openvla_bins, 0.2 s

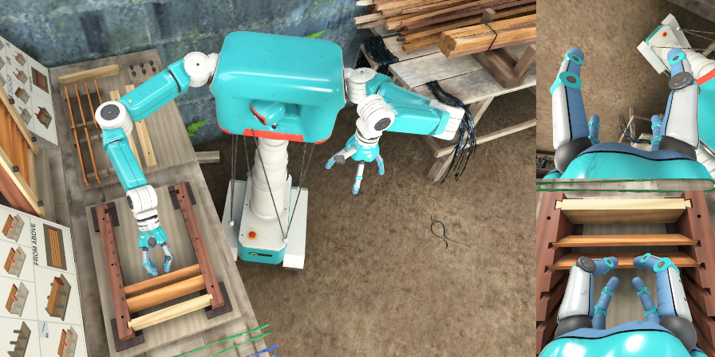R -317 263 1240, 19 96 19, -87 8 49, 32, tips 0 -23 123, 23 0 123, 0 23 123, -22 0 123. L 239 -28 1162, -6 58 81, -99 -12 1, 126, tips 0 73 123, 73 0 123, 0 -73 123, -73 0 123. Base. Camera 1253, 6 -58 -81

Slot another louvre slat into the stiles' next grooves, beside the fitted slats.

117 93 124 133 121 122 66 128 128 128 128 128 128 128 128 128 128 128 128 128 128 128 128 128 128 255 128 128 128 128 128 128 128 128 128 128 128 128 128 128 128
